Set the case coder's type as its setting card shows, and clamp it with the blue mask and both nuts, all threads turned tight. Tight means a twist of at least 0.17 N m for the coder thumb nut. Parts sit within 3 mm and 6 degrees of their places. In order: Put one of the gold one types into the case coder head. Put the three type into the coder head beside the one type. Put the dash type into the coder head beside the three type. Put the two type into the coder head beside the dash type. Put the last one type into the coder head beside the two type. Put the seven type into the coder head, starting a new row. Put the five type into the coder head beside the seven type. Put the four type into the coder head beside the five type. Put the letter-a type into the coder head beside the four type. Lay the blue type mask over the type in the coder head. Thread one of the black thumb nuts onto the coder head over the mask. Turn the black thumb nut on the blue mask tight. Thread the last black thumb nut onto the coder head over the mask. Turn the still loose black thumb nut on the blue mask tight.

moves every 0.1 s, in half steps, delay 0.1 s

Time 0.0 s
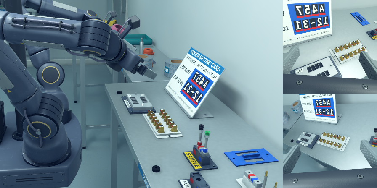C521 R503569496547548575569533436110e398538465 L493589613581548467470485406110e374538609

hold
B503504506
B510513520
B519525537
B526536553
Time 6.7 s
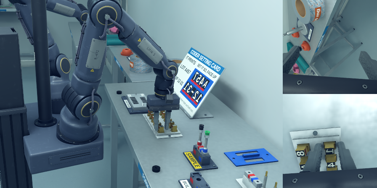C521 R525643541500600500403500476029e475532512 L451599701534571562438566458110e381532611

R498498499500500500479
hold
hold
hold
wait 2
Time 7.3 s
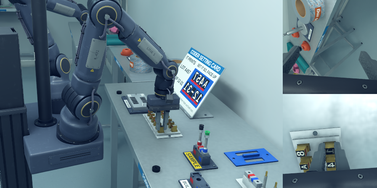C521 R525643541500600500403500476015e475532512 L451599701534571562438566458110e381532611

R500484500
R500456500
R493442514
R482450538
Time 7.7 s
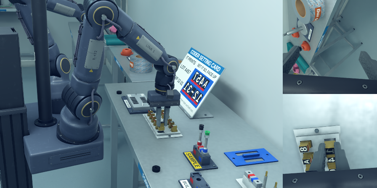C521 R525637541500600500403500476015e472532510 L452599701534571562438566458110e381532611

R475470567
R467486591
R461496603
R460500605
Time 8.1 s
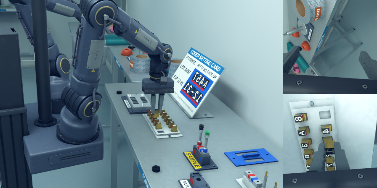C521 R519632556500600500403500476015e471532510 L451599701533571562438566458110e381532611

R460500608e523494556
R460500605
R460500605
R460500605
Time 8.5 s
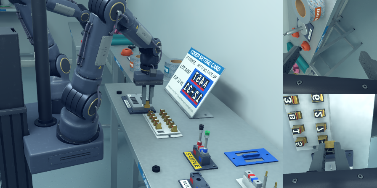C521 R510632578500600499403500476015e476531521 L451599701533571562438566458110e381532610

R460498608
R460498605
R462500602
R461502599
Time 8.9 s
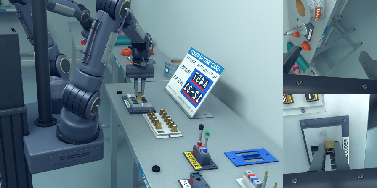C521 R502632601500600499403500476015e479531537 L451599701533571562438566458110e381532610

R469508583
R479518561
R489520536
hold
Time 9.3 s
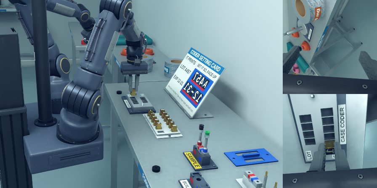C521 R496635617500600499403499476015e480534551 L451599701534571562438566458110e381532610

hold
R499498497
hold
R499502497
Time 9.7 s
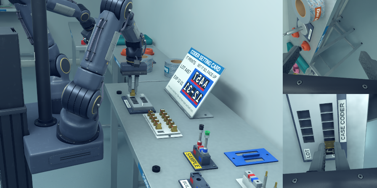C521 R496636618500600500403500476015e480535553 L451599701534571562438566458110e381532611

R501508496
R501512496
R499510497
R499506497
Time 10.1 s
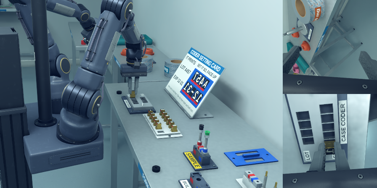C521 R496637617500600500403500476015e481535554 L451599701534571562438566458110e381532611

R499506497
R499506497
hold
hold
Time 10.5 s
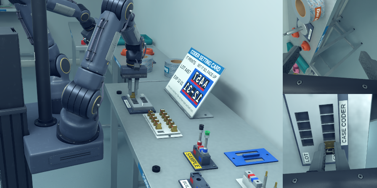C521 R496639617500600500403500476015e481536555 L451599701534571562438566458110e381532611

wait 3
R499498497
hold
hold
R499506497
R499514497
R499512497
R498508499499500497511
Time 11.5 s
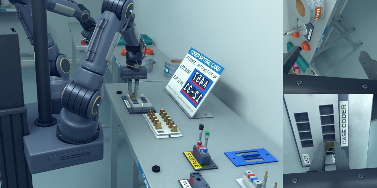C521 R496641617500600500403500476015e482536555 L451599701534571562438566458110e381532611

hold
R498502499500500500500
R499500497
R499494497
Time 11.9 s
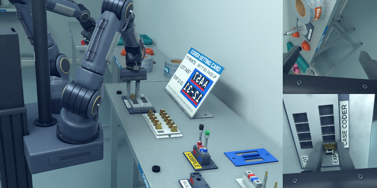C521 R496642617501600500403501476026e481536556 L451599701534571562438566458110e381532611

R504472491
R512454479500500500503e489486466
R529464449
R547486421
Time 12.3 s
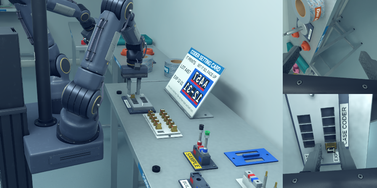C521 R498637615500600500403500476029e481535552 L451599701534571562438566458110e381532611

R557498406
R560500401
R559500400
R558500404
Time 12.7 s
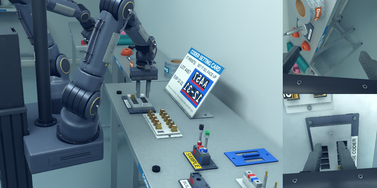C521 R509635598500600500403500476029e482533539 L451599701534571562438566458110e381532611

R559500403
R559500403
R560500401
R557502406
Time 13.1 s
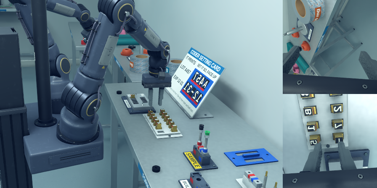C521 R520636580500600500403500476029e482532527 L451599701534571562438566458110e381532611

R551508416
R541516431
R524530460
R509540487
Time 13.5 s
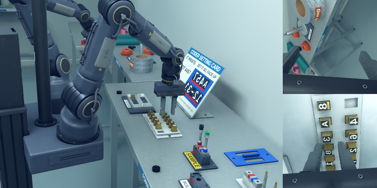C521 R533638560500600500403500476029e483533521 L451599701534571562438566458110e381532611

R499530497
hold
hold
hold
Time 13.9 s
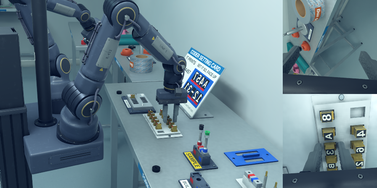C521 R534643558500600500403500476029e486534523 L452599701534571562438566458110e381532611

hold
hold
R499498502
hold
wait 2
